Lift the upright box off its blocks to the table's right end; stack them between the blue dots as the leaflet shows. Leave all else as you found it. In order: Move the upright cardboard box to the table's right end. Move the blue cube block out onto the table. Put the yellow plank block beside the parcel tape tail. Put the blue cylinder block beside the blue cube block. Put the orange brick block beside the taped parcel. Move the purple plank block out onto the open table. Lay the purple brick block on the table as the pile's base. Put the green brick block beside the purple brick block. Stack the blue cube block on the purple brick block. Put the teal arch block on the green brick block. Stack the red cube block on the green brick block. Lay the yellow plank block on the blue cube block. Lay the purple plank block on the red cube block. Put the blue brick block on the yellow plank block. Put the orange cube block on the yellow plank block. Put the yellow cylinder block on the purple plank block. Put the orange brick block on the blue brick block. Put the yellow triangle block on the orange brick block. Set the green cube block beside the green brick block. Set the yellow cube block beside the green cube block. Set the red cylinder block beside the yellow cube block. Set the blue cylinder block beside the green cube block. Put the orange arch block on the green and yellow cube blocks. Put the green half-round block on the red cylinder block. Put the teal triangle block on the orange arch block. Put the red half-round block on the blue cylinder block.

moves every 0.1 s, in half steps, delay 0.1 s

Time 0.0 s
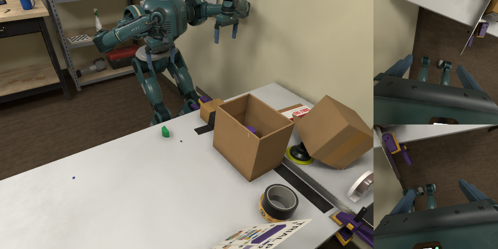C539 R468632526500600500419500441110e401609539 L547621573500600500419500441110e576598636

hold
B501499500
B503497500
B505493500
B508490500
B510486500
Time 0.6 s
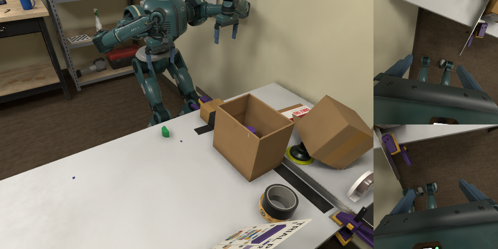C539 R468632523500600500419500441110e401609536 L547621571500600500419500441110e575598633

B513483500
B516480500
B518477500
B520474500
